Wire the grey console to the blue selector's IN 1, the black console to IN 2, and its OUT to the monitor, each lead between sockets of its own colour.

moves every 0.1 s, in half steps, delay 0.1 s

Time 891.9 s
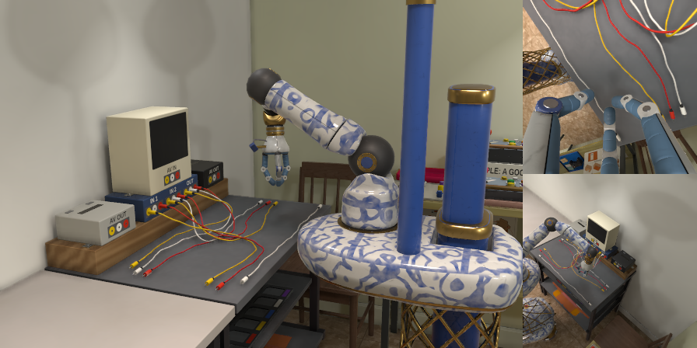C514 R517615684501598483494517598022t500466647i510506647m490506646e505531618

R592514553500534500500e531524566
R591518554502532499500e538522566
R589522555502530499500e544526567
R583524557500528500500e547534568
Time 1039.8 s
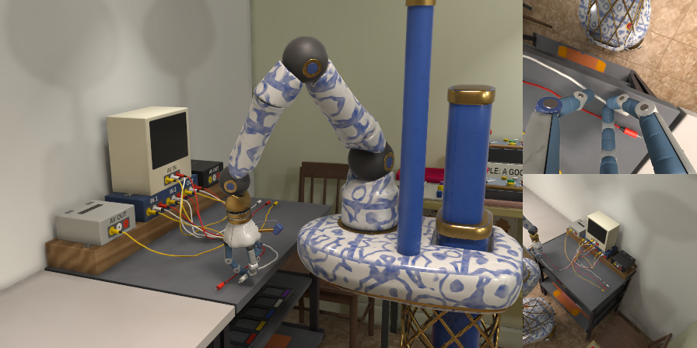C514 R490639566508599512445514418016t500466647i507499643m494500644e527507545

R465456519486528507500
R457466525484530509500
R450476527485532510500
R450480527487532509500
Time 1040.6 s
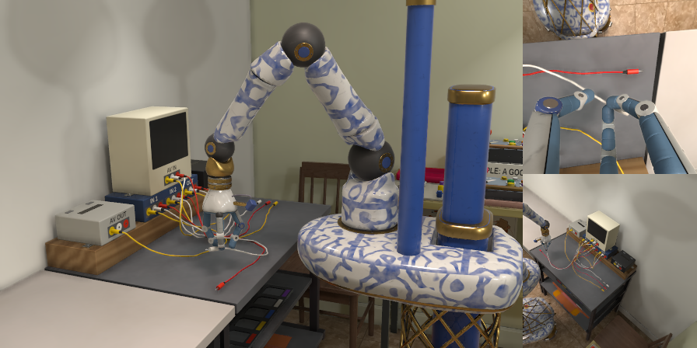C514 R470626576495599491412491452016t500466647i507499643m494500644e523505558

R444486524497534499500
R445486526497536499500
R446488527496536501500
R445488526496536501500
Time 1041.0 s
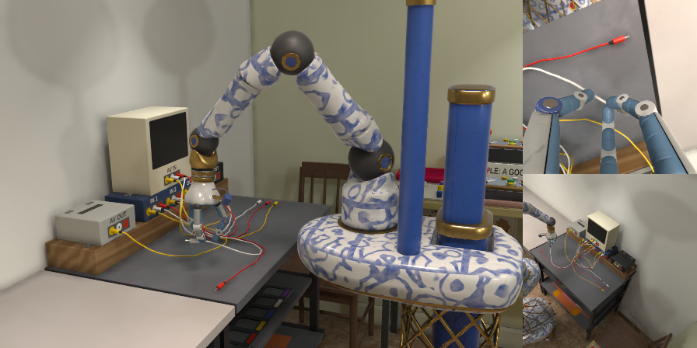C514 R458623581493599489403491478016t500466647i507499643m494501644e516509558

R443488527497536499500
R443488527497536502500
R440490529497536502500e468532503
R437492529497536502500e465538502
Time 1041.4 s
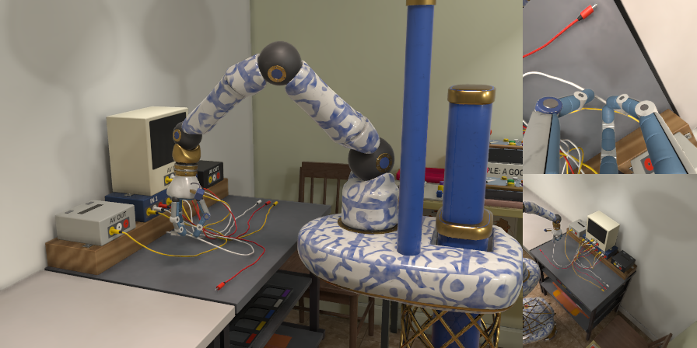C514 R445621587490599489401491506016t500466647i507499643m494501644e509516559

R433494529497536502500e462540509
R432494532497534502500
R431502533497524502500
R431510530499516503500
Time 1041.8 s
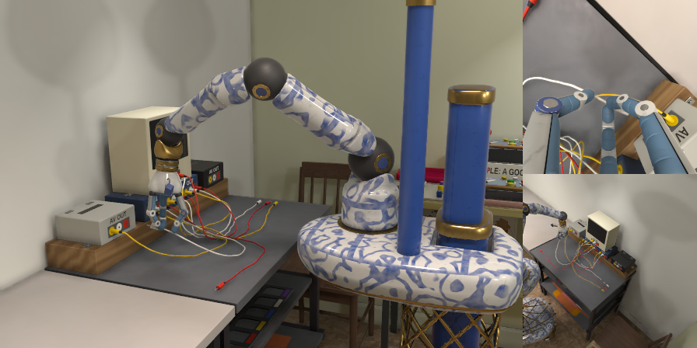C514 R430619594487599489406491532016t500466647i507499643m494501644e500526563

R441518526499508503500
R452524521
R465522517
R475516513
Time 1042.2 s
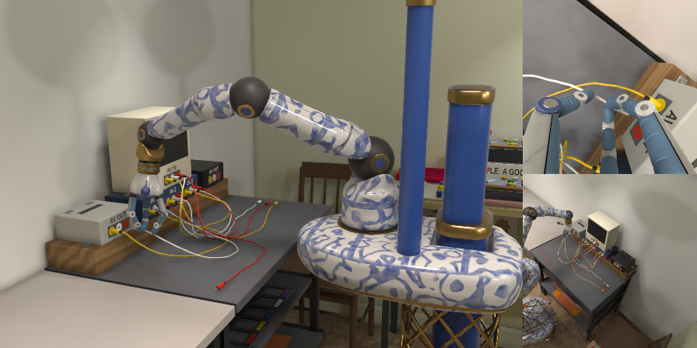C514 R418624600487599489407491537016t500466647i507499643m494501644e493536569

R487508506
hold
hold
hold
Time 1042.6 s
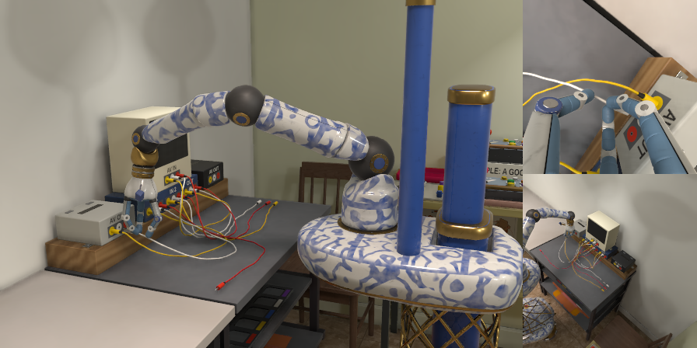C514 R415625601486598489407491537016t500466647i507499643m494501644e492538571

hold
R493496500506506498500
R487492499509510496500
R486494500508506497500
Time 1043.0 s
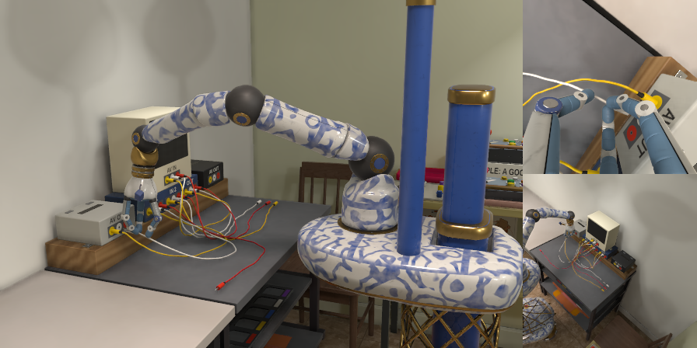C514 R414625601486599492408490539016t500466647i507499643m494501644e491539569

R489498505
R492500506
R492500503
hold
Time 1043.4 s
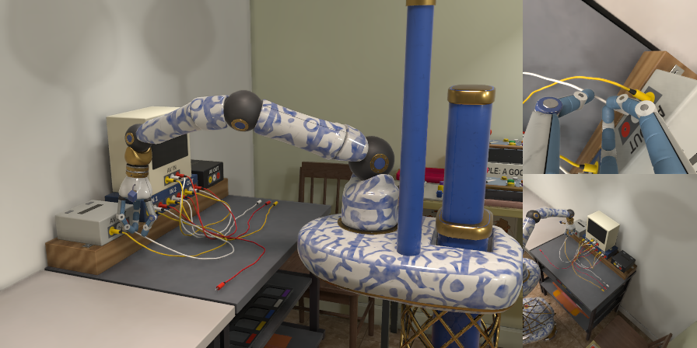C514 R412624602487599495409490540016t500466647i507499643m494501644e490541570

hold
hold
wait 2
R498496501501502502500
R497494499505504504500
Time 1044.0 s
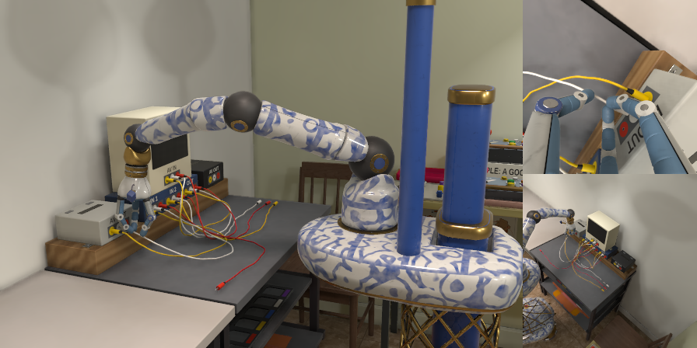C514 R411624602487599495409490541016t500466647i507499643m494500644e490541570

R496494498508504504500
R494494499508504504500
hold
hold
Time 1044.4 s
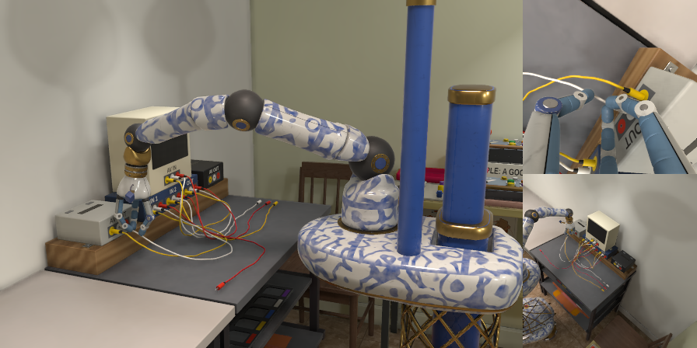C514 R411623601484599500411485543016t500465647i507498643m494499643e491540567

R498500501
hold
hold
R496498501502502503500e501504487
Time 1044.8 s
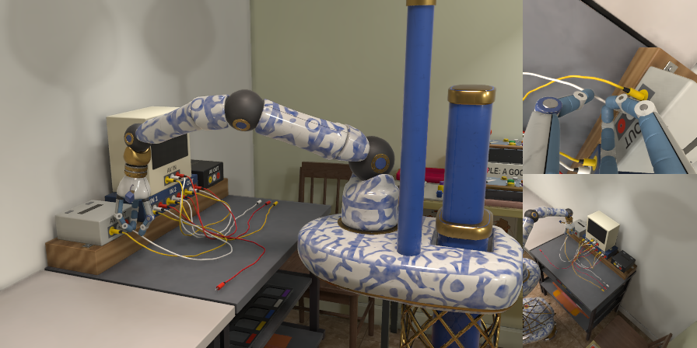C514 R411623601484599500411485543016t500465647i507498643m494499643e491540567

R493496500507504507500
R490496500512504514500
R488498504515502521500
R487498506515502526500
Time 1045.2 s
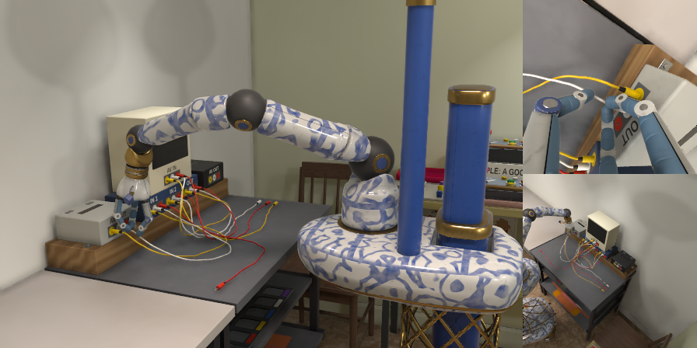C514 R409623601475596508414474543018t500465647i507496642m494497643e493538561

R485500506514502527500
R485502506513502525500
R483502507511502524500i489506497m512504496
R486502507509500516500m512506497
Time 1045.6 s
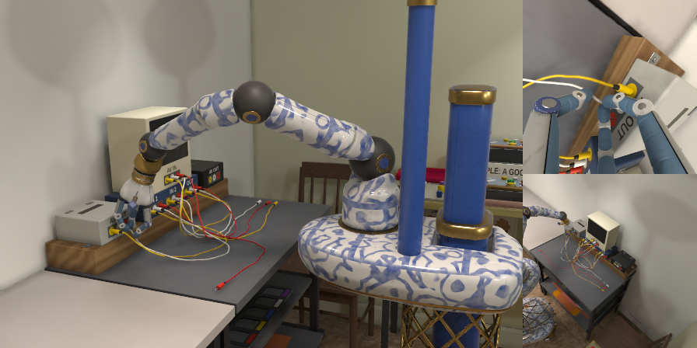C514 R407623602458589517421455541023t500463647i507491640m493492641e497533556

Ri488508497m510505498
R492502503499500498500i488508497
R498502501494500492500
R502500499491500484500
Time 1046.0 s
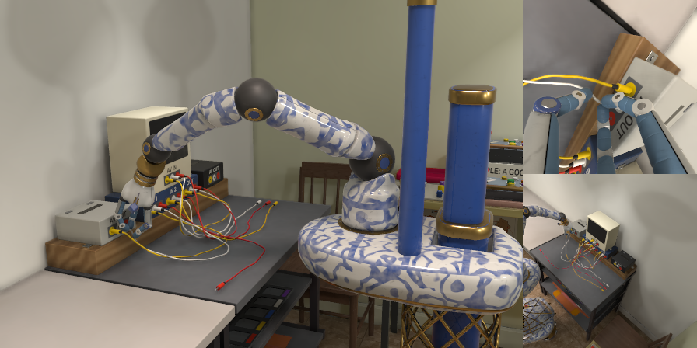C514 R407623602459590516420456541022t500463647i507492641m493493641e497533556

R503500498490500478500
R506498498489498476500
R509498499489498476500
R506500498491500484500i487500493m510499495
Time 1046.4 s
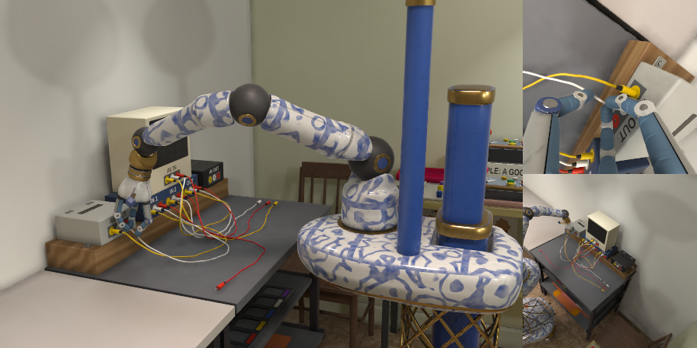C514 R409622601475597508414474543016t500466647i507499643m494500644e494537561

Ri487498492m511498494
R503500498i487497492
Rm511498495
Ri506503502m494503502
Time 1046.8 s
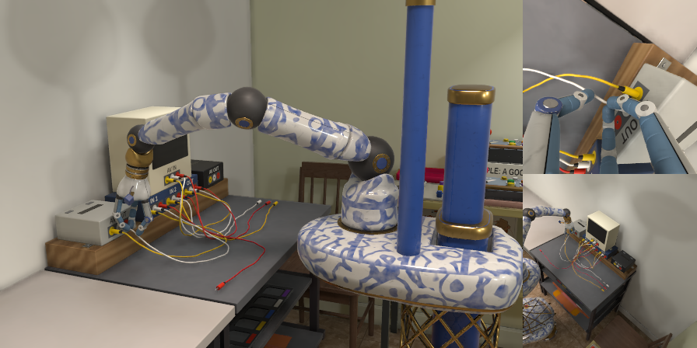C514 R409623601478597507413477544016t500466647i507500644m494501644e493538562

Ri508505502m492504502
Ri508504501m492503501
Ri506504501m493503501
Ri499502501m500501501
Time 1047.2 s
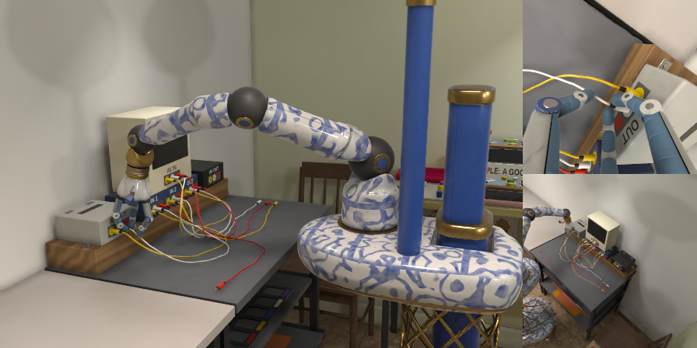C514 R410623601478597507413477544026t500466647i515504645m486505646e493538562

Ri496501501m503501501
hold
Ri497500501m503500500
hold
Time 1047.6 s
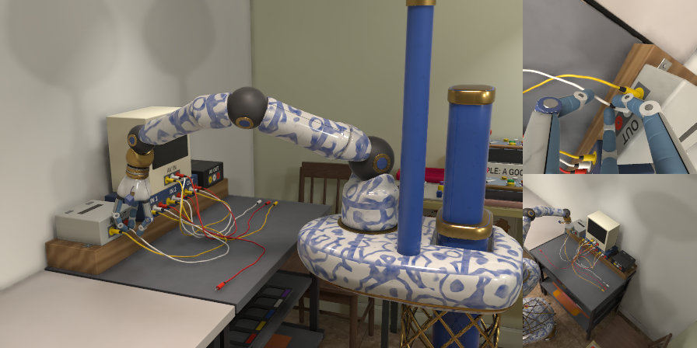C514 R410623601478597507413477544023t500466647i511505647m489506647e493538562

hold
Ri498501500
Ri497501499
Ri496502499
R503496501
R514480495i496502498m502500499
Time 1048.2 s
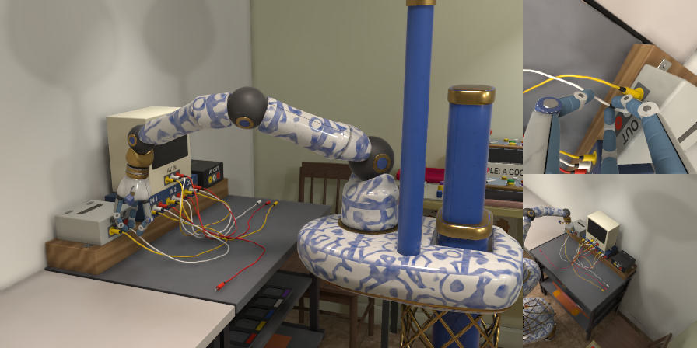C514 R410622601478597507413477544023t500466647i510506647m489506647e493538562

R528462488500496500500m503500499
R541460479499484496500i500499500m501500500e528458481
R547468473497474492500i503499501e529460485
R547478473496470488500
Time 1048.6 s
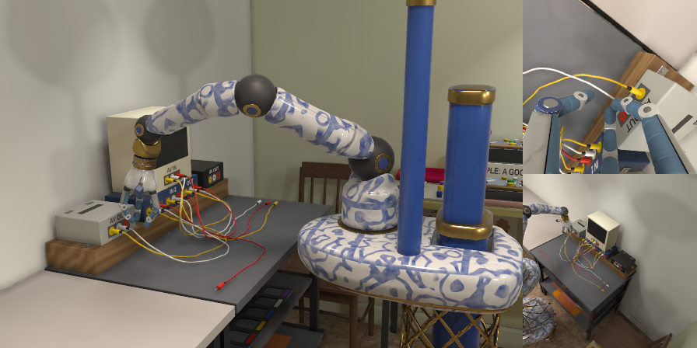C514 R418615597479598503408479534021t500466647i508507646m491506647e499529558

R547482470497468485500i502499501
R546488471499468484500
R543492470499466484500
R540494470499468484500
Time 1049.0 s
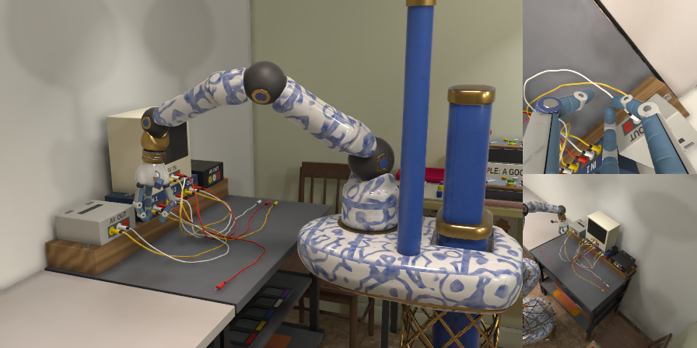C514 R428612590489599498401490510022t500466647i510506647m490506647e504523557

R541496472500468483500
R540498473500468483500
R538502471501468484500e509496484
R540502473503468486500e510496479
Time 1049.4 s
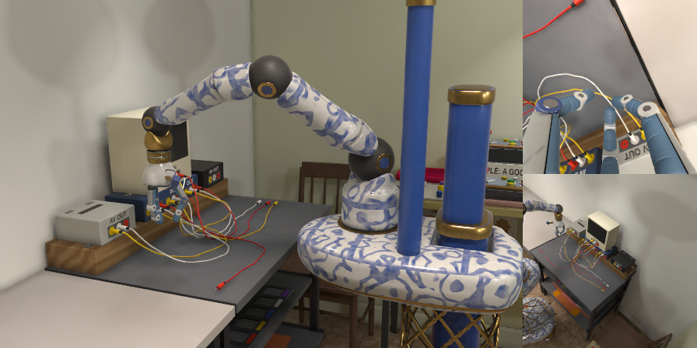C514 R438612584502600498401502485022t500466647i510506647m490506647e507520555

R540502473504468485500
R540504473504468485500
R538506471505468487500
R540508473505468489500
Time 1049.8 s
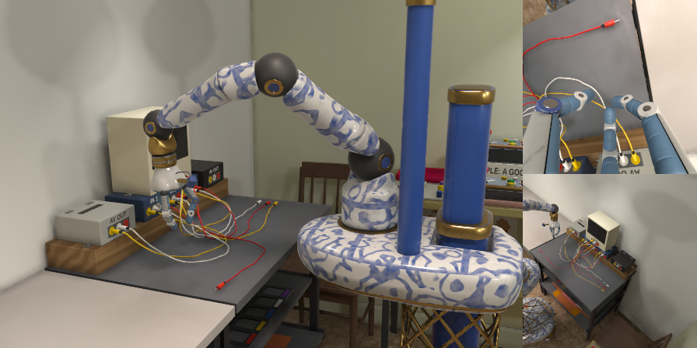C514 R447613578512599503409512461022t500466647i510506647m490506647e510518551

R541508472505466489500
R543508470504466495500
R546510468503466498500
R548512467502464499500
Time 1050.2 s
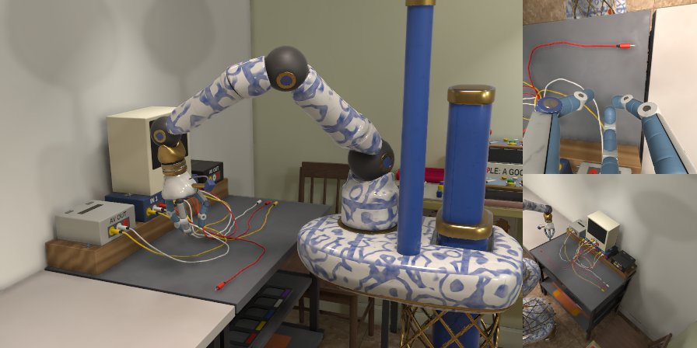C514 R456615571514599510423517439022t500466647i510506647m490506647e517514547

R546514468500464500500e537478484
R548518467500466500500
R548522467500466500500
R543528468500468500500
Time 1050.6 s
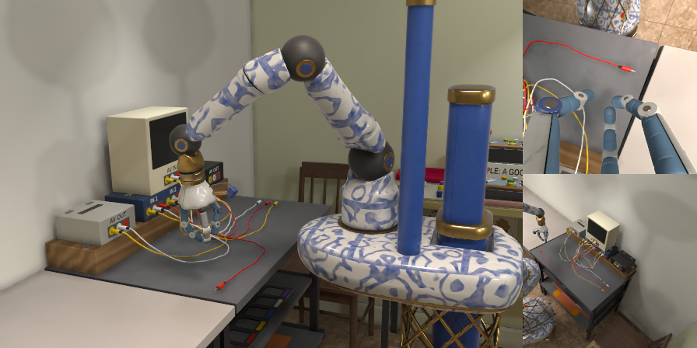C514 R467619564510599514442517420022t500466647i510506647m490506647e525509544

R536534471500472500500
R521542481502478499500
R506546488502486499500
R500542493500494500500
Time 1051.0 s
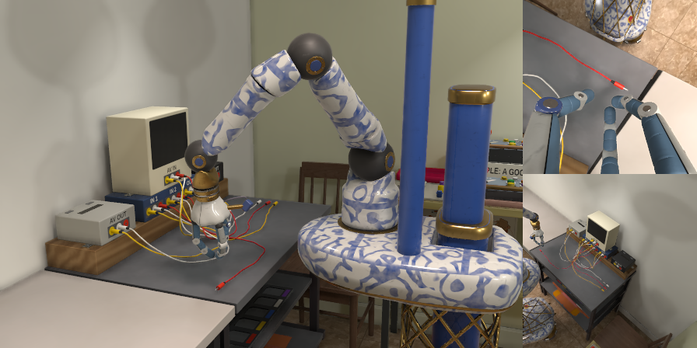C514 R472628559508598516456518412022t500466647i510506647m490506647e525510542

R499534496
R499516498
R500504500
hold
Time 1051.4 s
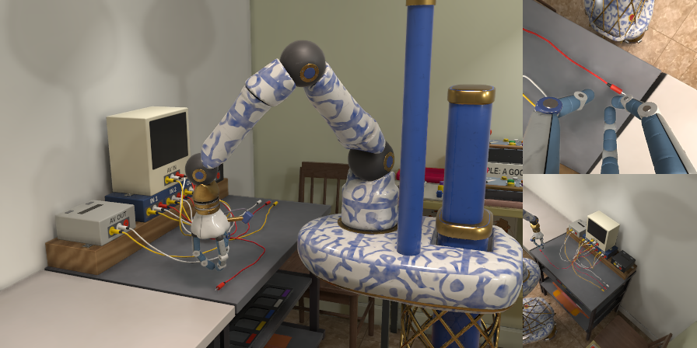C514 R472633559508598516457518412022t500466647i510506647m490506647e523512541

hold
R500500500
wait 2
R507512507500494500500
R516526516500490500500e494506499
R517532517500488500500e492508498
R516534516500488500500
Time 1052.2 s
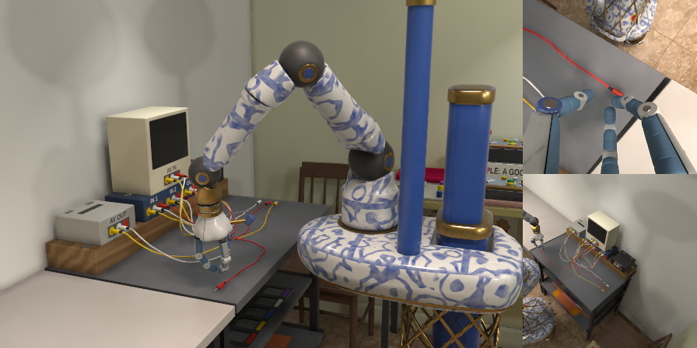C514 R474636561507598516461518409022t500466647i510506647m490506647e522514541

R512534511
R507530507
R501524502
R501518502
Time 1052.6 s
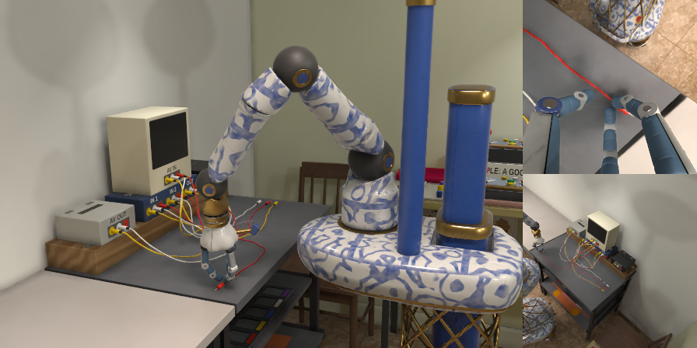C514 R476644563507598516465518408022t500466647i510506647m490506647e518516541

R500510500
Rm499501500
Ri501502501
Ri501503501m498503501
Ri502504502m498504502
Ri502505502m498505502
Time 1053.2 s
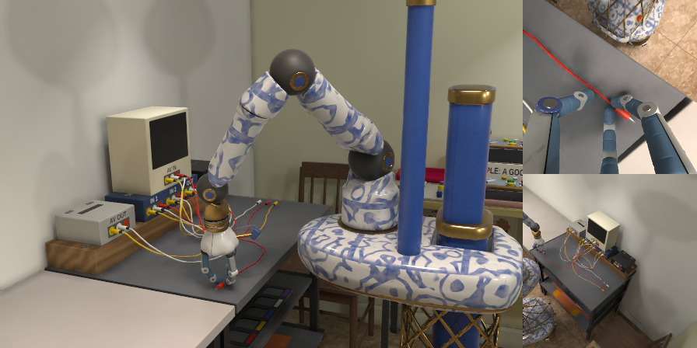C514 R476645563506598516465517408021t500466647i510505646m490505646e518517541

Ri492498497m508498497
Ri486493492m513493492
Ri487493492
Ri490496494m510496494
Ri492500496m509500496
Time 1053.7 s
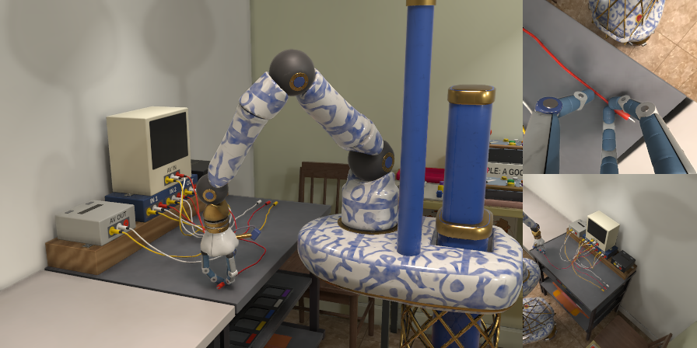C514 R476645563506598516465517408016t500466647i507501644m492501644e517517541

Rm508501497
Ri493501497
hold
Ri493501497m507501497
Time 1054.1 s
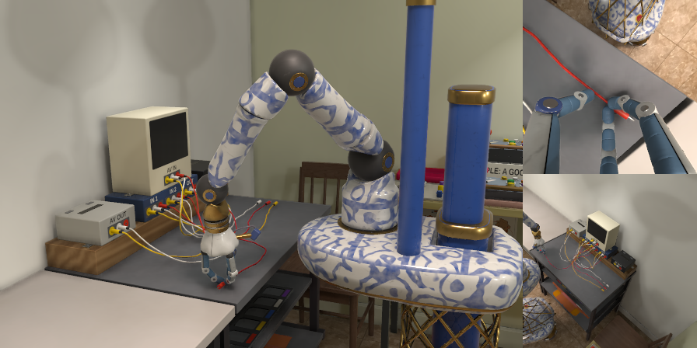C514 R476645563506598516465517408017t500466647i507501644m492502644e517517541

hold
hold
Ri487495491m514495491
Ri486495491
hold
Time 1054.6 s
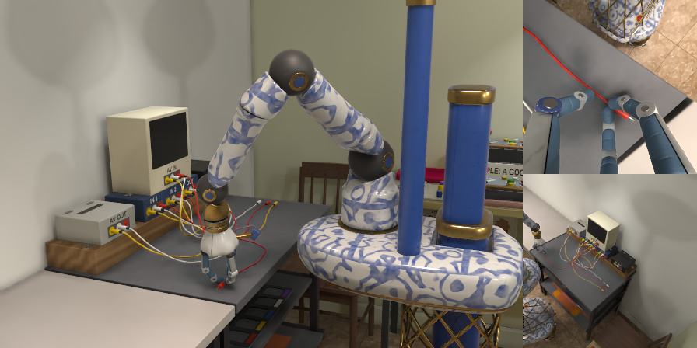C514 R476645563506598516465517408016t500466647i507501644m493501644e517517541

Ri488498493m512498493
Ri489499494m511499494
hold
hold
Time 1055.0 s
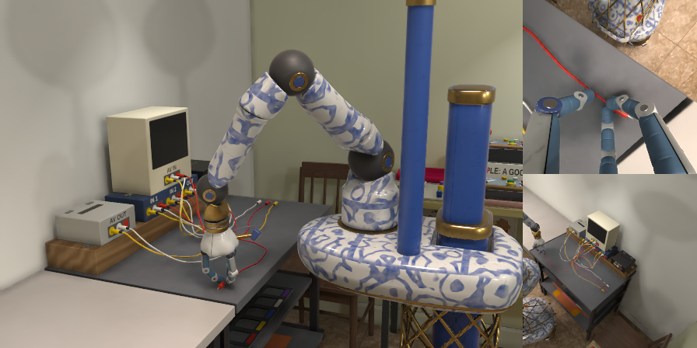C514 R476645563506598516465517408015t500466647i506499643m493499643e517517541

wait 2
R501478502498500501500
R501458502494502502500
R497450507489512502500
R489452512488522504500
